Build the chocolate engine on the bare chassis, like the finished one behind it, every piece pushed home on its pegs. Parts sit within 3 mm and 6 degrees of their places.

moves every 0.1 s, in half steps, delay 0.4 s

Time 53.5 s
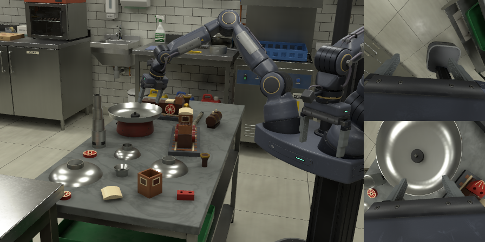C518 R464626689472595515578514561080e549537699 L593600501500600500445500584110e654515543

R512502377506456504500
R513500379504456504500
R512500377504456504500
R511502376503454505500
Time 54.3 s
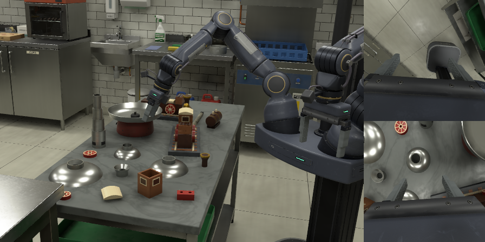C518 R468627636462592501521507598080e539538686 L593600501500600500445500584110e654515543

R514502376501456506500
R515502378500456509500
R515502378499456507500
R515504374499454507500
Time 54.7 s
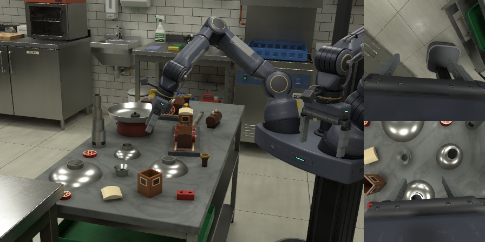C518 R470628608459591490486505599080e531544676 L593600501500600500445500584110e654515543

R514514376499456507500
R514532390497462508500
R513548410496468506500
R507552447497480504500
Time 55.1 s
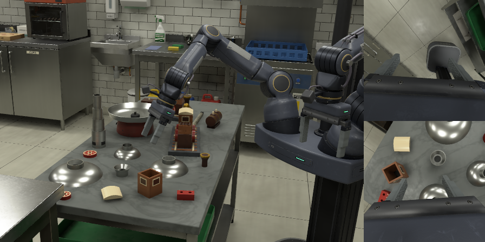C518 R473629581460589477454502589080e524551664 L593600501500600500445500584110e654515543

R503544479499492503500
R502524495
R503506501500498500500
hold
